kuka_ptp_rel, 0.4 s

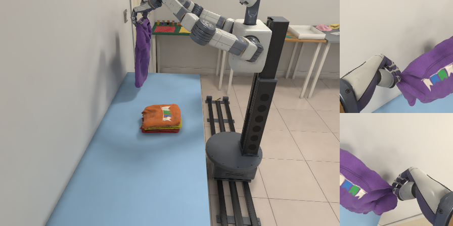R joints 104 28 -65 74 63 -80 37, 704 -138 478, 27 10 -96, 96 10 28, 0, tips 16 45 121, 21 57 125, 4 54 123, -13 53 121, -27 54 109. L joints 115 28 -84 73 74 -70 44, 704 111 477, 27 -10 -96, -96 10 -28, 0, tips 16 -41 123, 21 -55 125, 4 -55 125, -12 -51 122, -28 -53 109. Torso joints 653. Base. Camera 428 1546 816, 5 -83 -55, -100 -7 1

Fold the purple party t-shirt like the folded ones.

R: GRIP(0.1)
